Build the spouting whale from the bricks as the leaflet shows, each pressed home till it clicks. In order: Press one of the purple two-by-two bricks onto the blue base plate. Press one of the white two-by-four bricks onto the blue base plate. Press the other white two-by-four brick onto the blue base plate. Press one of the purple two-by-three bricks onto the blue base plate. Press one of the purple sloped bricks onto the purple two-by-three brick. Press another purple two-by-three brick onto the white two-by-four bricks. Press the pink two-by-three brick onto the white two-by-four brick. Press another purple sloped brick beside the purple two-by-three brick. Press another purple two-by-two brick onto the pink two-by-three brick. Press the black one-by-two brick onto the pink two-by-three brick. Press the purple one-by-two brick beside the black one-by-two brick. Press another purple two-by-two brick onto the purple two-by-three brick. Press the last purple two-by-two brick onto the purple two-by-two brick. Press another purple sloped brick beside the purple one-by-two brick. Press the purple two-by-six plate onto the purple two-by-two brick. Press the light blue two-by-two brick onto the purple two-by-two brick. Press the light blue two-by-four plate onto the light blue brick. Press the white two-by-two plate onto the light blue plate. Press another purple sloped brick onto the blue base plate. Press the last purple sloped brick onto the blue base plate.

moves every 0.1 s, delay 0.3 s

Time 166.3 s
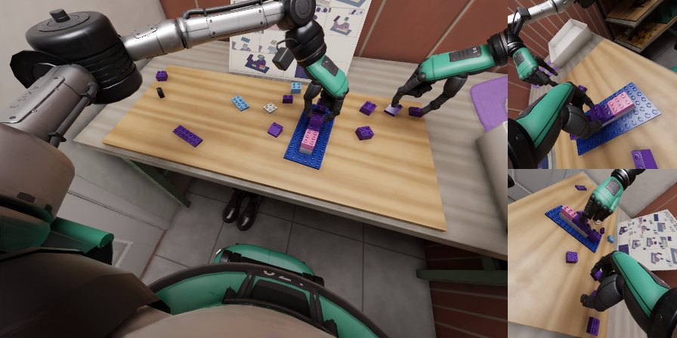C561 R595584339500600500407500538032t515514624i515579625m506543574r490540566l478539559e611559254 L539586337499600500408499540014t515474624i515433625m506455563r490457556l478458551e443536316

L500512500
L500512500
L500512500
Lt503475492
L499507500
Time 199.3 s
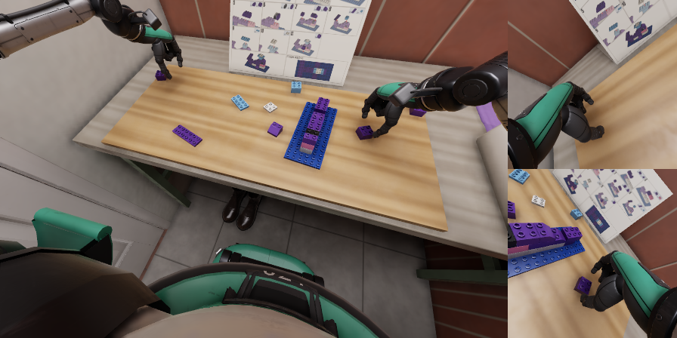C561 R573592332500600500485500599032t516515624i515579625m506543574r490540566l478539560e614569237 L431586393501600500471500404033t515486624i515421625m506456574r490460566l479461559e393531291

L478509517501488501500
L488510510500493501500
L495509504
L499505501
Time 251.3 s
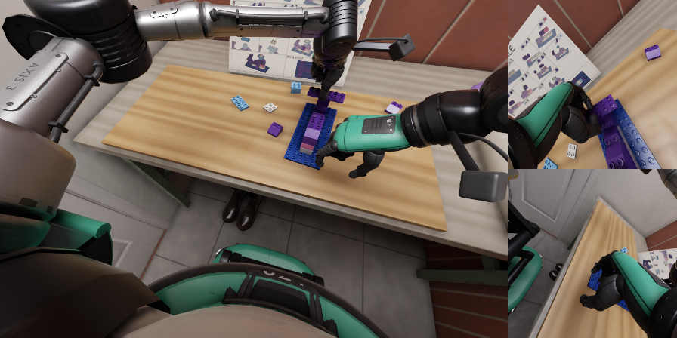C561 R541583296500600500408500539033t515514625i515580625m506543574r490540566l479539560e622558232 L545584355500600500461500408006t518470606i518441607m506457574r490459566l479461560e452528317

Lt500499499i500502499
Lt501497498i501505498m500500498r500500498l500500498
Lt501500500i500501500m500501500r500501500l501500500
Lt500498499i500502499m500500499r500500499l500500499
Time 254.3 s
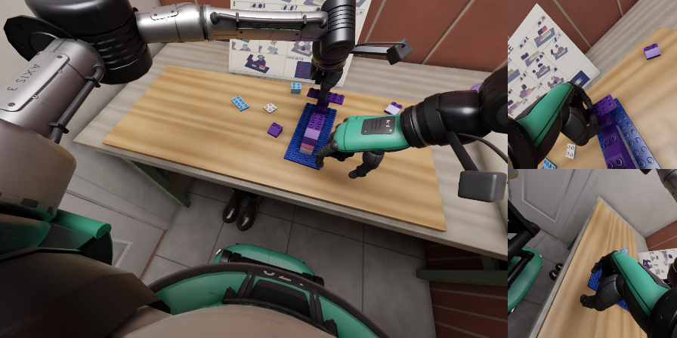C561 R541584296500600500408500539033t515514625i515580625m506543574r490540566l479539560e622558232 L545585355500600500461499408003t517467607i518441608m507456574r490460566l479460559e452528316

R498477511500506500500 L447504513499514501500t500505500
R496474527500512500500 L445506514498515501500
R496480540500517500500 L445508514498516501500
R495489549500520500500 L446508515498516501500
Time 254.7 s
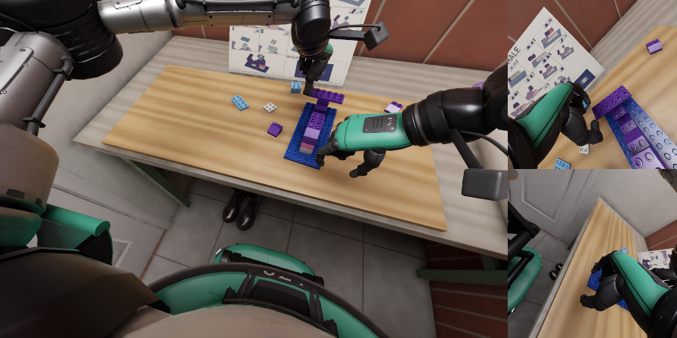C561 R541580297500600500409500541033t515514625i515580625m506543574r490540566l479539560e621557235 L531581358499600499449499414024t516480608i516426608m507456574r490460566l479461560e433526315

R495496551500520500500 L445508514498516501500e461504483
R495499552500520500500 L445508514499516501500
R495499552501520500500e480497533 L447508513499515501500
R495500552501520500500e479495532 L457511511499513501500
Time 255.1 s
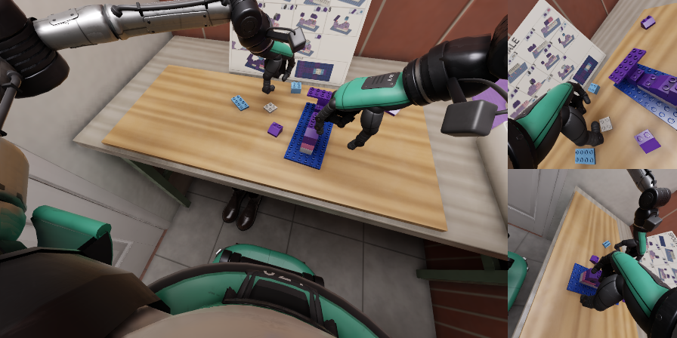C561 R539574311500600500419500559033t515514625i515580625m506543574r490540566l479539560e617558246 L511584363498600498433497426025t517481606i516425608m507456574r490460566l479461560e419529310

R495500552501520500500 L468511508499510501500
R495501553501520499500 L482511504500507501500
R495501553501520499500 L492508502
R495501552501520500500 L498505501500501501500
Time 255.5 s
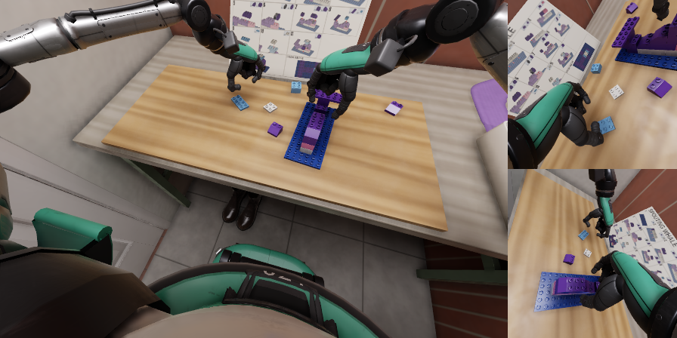C561 R537573335500600499441500581033t515514625i515580625m506543574r490540566l479539560e606557263 L489588368496600497418495443025t517481606i516425608m507456574r490460566l479461560e406532303

R496502552501521500500
R496506552502521500500
R495513550502520500500 L500500499
R496522545501520500500
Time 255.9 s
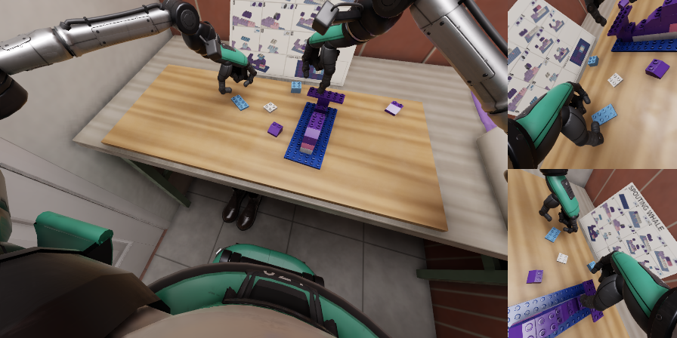C561 R534573354500600499463501593033t515514625i515580625m506543574r490540566l479539560e596555272 L485591369495600497416494446025t517481606i516425608m507456574r490460566l479461560e405533302

R497530539501520499500
R498532527501517499500
R499529515502512499500
R501522506502507500500
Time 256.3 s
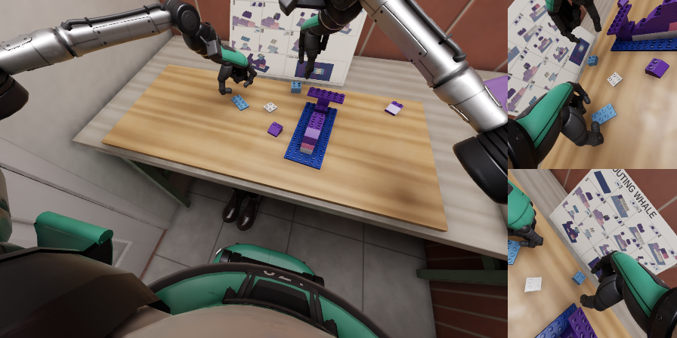C561 R532580376499600499495501600033t515514625i515580625m506543574r490540566l479539560e577551283 L485591369495600497416494446025t517481606i516425608m507456574r490460566l479461560e405533302

R501513501501503500500e499502499
R501507500
hold
hold
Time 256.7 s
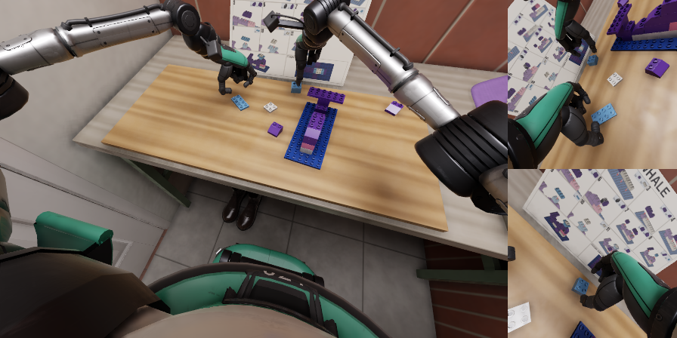C561 R531590382500600500510500599033t515514625i515580625m506543574r490540566l479539560e572552284 L485591369495600497416494446025t517481606i516425608m507456574r490460566l479461560e405533302

hold
hold
R499503498500499500500t499503500i500497500
R499507497t499505500i500495500
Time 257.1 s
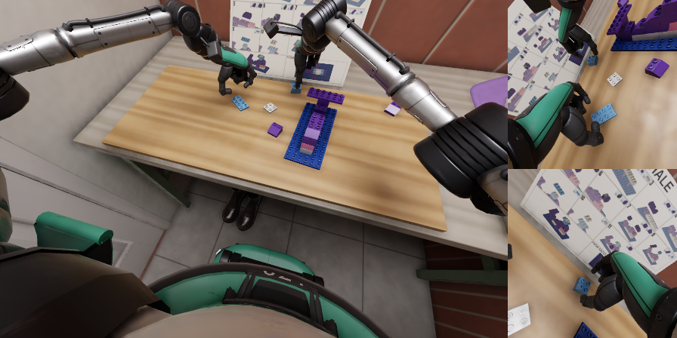C561 R532592382500600500511500599033t515514625i515580625m506543574r490540566l479539560e572552284 L485591369495600497416494446025t517481606i516425608m507456574r490460566l479461560e405533303

R499515498i500495500
R500520499t500505499i500495500
R500515500t500505500i500495500
Ri500495500
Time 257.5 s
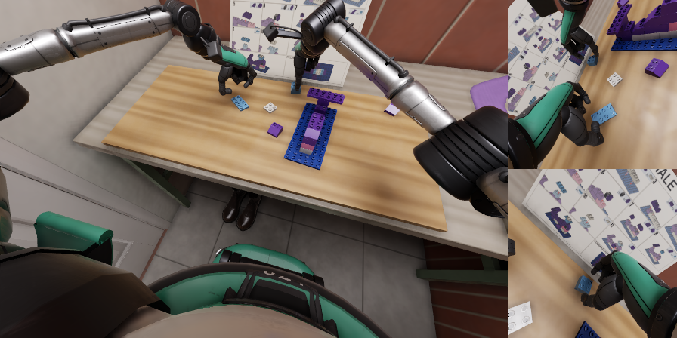C561 R531595382500600500510500600027t514518625i515575625m506543574r490540566l479539560e572554284 L485591369495600497416494446025t517481606i516425608m507456574r490460566l479461560e405533303

Rt500504500i500495500
Rt500505500i500495500
Rt500505500i500495500
R500497499500499500500t500501500i500499500
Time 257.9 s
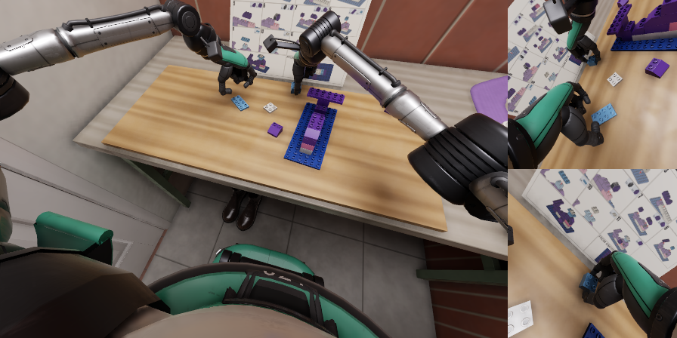C561 R531599382500600500510500600020t515522625i515571625m506543574r490540566l479539560e571556283 L485591369495600497416494446025t517481606i516425608m507456574r490460566l479461560e405533303

R500488498500497500500t501508498i501491498m500500499r500500499l500501498
R500478497500494500500t502517495i503483495m500500497r500500497l501500497
R501471493500488500500t502522493i503478493l501500497
R500469489500483500500m500500497r500500497l501500497
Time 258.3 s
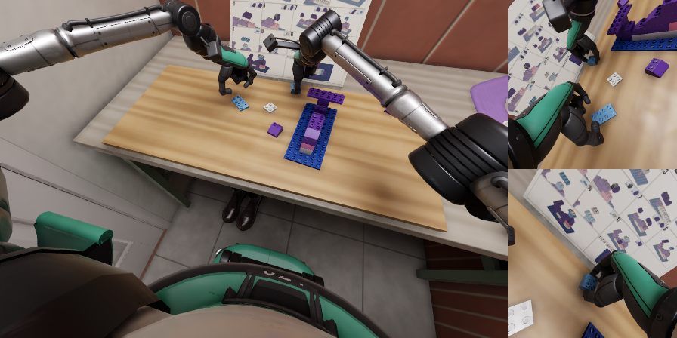C561 R531598382500600500509500600017t515524625i515569626m506543574r490540566l479539560e572556283 L485591369495600497416494446025t517481606i516425608m507456574r490460566l479461560e405533303

R502470483500481500500t502521494i503478493m500500497r500500497
R501472479500481500500m500500497r500500497l500500498
R502476475499481500500m500500497r500500497l500500498
R502480471499480500500e524498490
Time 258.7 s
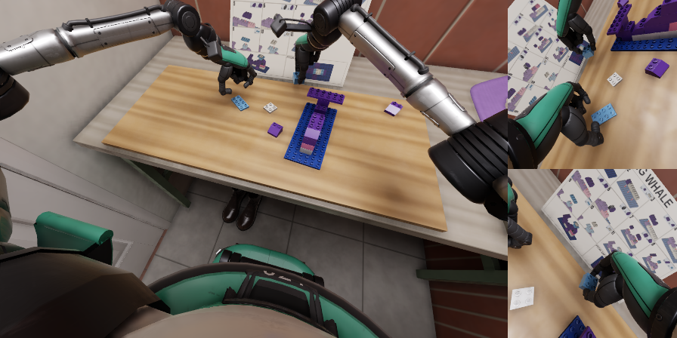C561 R531586378500600500490500600014t515527624i515567625m506543570r490540562l479539556e577553282 L485591369495600497416494446025t517481606i516425608m507456574r490460566l479461560e405533303

R502485469499480500500m500500497r500501497l500501498e525500488
R502488467499481500500
R502491466499481500500m500500497l500501498
R502492466499480500500
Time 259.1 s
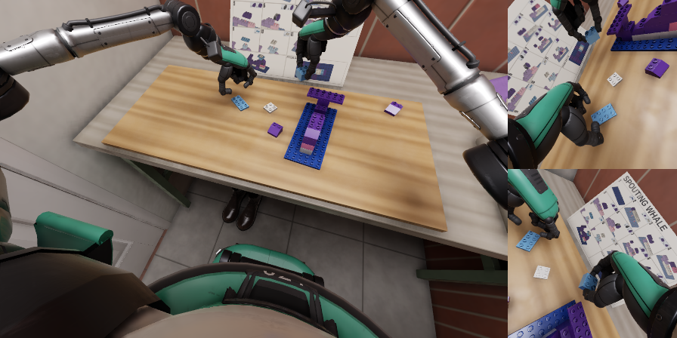C561 R532577368500600501463500593014t515526624i516567625m506544567r490540559l479539554e586553279 L485591369495600497416494446025t517481606i516425608m507456574r490460566l479461560e405533303

R502495465499480500500m500501498r499501499l500501499
R502496465499481501500
R503499465499481501500
R503499465499480500500m500501500r500502499
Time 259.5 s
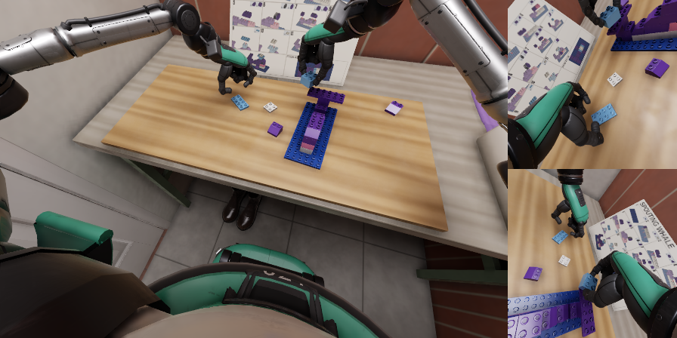C561 R533573354501600501439500579014t515526624i516567625m506544564r490541557l478541552e595554273 L485591369495600497416494446025t517481606i516425608m507456574r490460566l479461560e405533302

R502500465499480500500
R501500466499481500500
R502501471499484500500
R502501478499488500500
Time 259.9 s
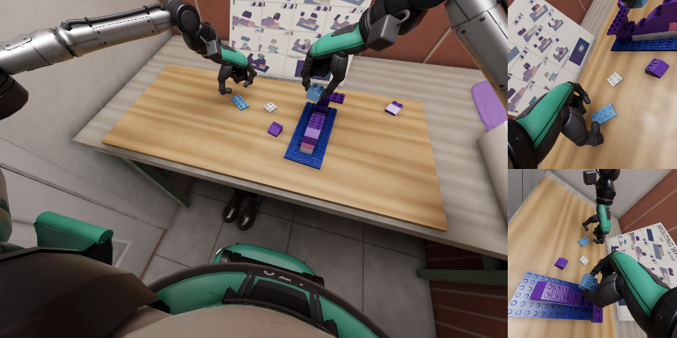C561 R535572339500600501419500559015t515526624i516567625m506545563r490543556l478541551e602556267 L485591369495600497416494446025t517481606i516425608m507456574r490460566l479461560e405533302

R501503486499493500500
R500504493499496500500
R500504498
R500504500
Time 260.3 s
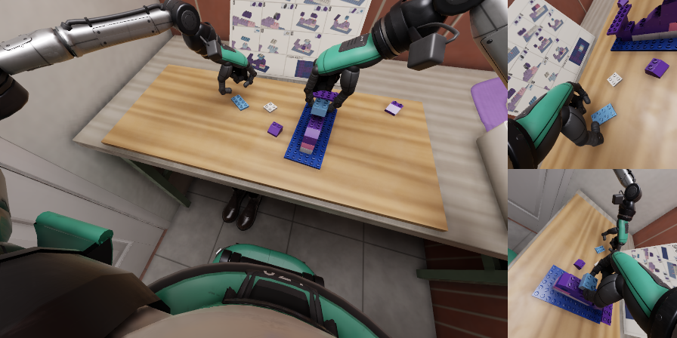C561 R535572328500600501409500541015t515526624i516567625m506545563r490543556l478541551e606558262 L485591369495600497416494446025t517481606i516425608m507456574r490460566l479461560e405533303

R500503500
R499502499
hold
R500500500
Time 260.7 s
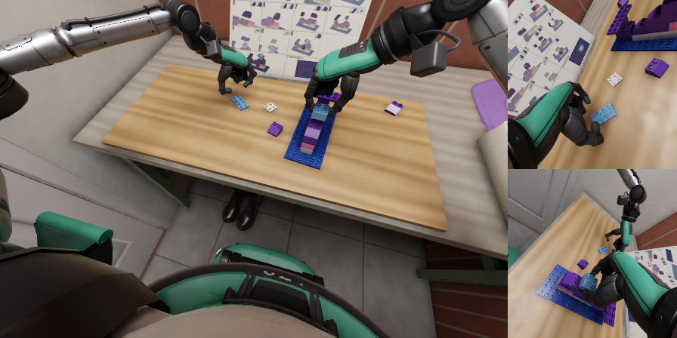C561 R536574327500600500408500539015t515526624i516567625m506545563r490543556l478541551e606559261 L485591369495600497416494446025t517481606i516425608m507456574r490460566l479461560e405533302

hold
R500500500
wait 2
R501502501500501501500
R501504502501501502500
R501505501
R501504500
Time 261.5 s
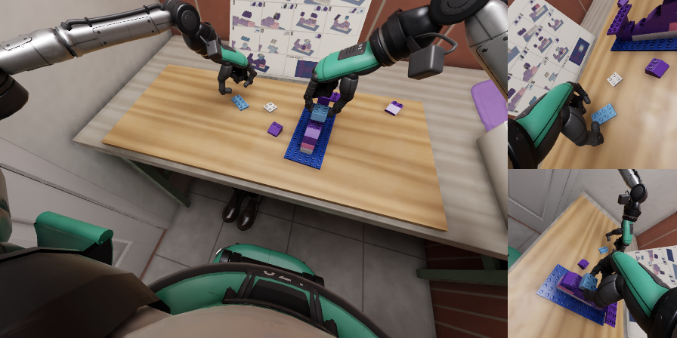C561 R535574327500600500408500539015t515526624i516567625m506545563r490543556l478541551e606559260 L485591369495600497416494446025t517481606i516425608m507456574r490460566l479461560e405533302

R500504500
R500504500
R500503500
R500503500
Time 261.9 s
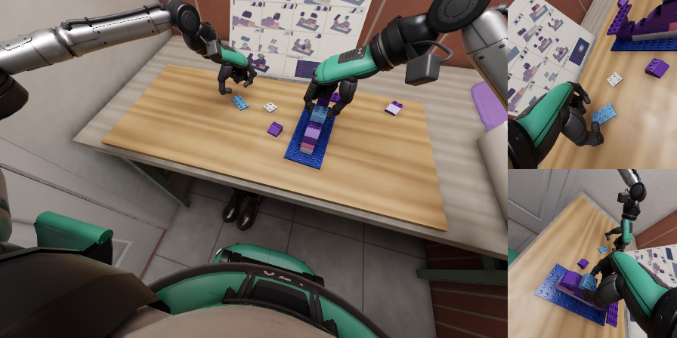C561 R536576328498600501408498540015t515526624i516567625m506545563r490543556l478541551e607560259 L485591369495600497416494446025t517481606i516425608m507456574r490460566l479461560e405533302

hold
R500503500
hold
Rt503522494
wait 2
R500506500t503524492i503476491
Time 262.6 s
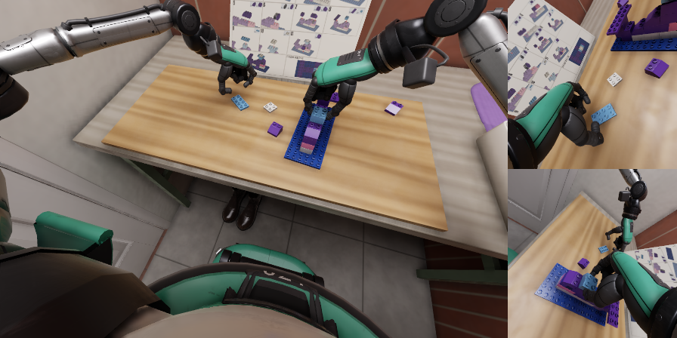C561 R536577328498600501408498540015t515526624i516567625m506545563r490543556l478541551e607560259 L485591369495600497416494446025t517481606i516425608m507456574r490460566l479461560e405533303

R500510500
R500512500
R501512500
R501512500
hold
R501508500
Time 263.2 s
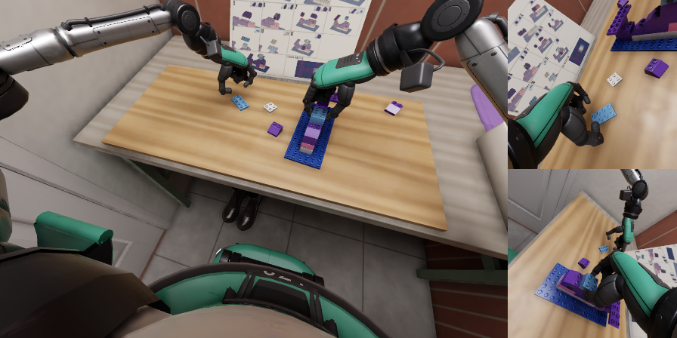C561 R536578328498600502408497540015t515526624i515566625m506545563r490543556l478541551e607561259 L485591369495600497416494446025t517481606i516425608m507456574r490460566l479461560e405533303

R501504500
R501503500
hold
hold
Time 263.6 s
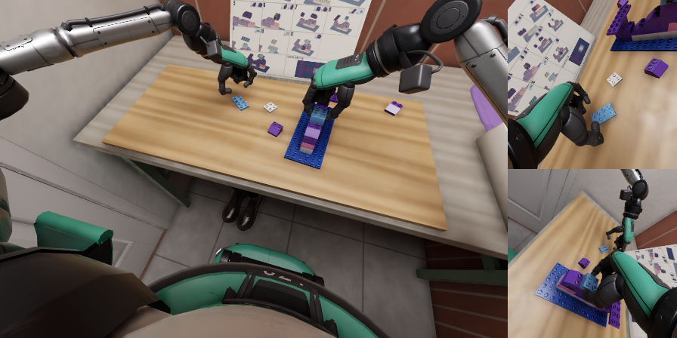C561 R536578328498600502408497540015t515526624i515566625m506545563r490543556l478541551e607561259 L485591369495600497416494446025t517481606i516425608m507456574r490460566l479461560e405533303

L501510500503500502500
L501520500506500503500
L501526500507500504500
L500524500507501504500
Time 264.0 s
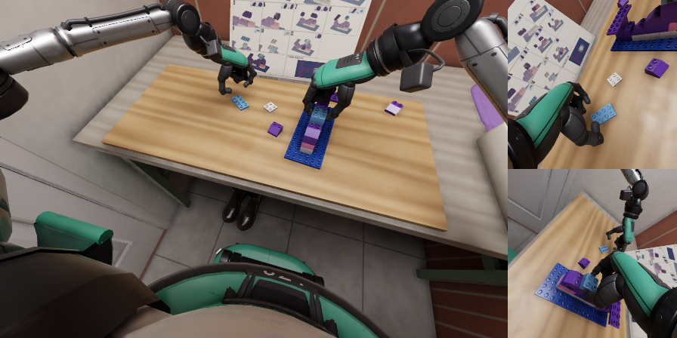C561 R536578328498600502408498540015t515526624i515566625m506545563r490543556l478541551e607561259 L485592369494600498416494446025t517481606i516425608m507456574r490460566l479461560e405533303

L500519500e502502501
L501512500
L501507501
L500506500
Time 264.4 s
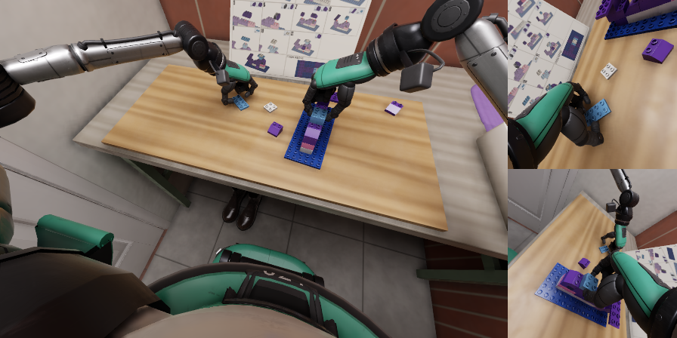C561 R536578328498600501408498540015t515526624i515566625m506545563r490543556l478541551e607561259 L485601369489599506416494446025t517481606i516425608m507456574r490460566l479461560e405535303

L499505500
hold
hold
Lt500498500i500502501
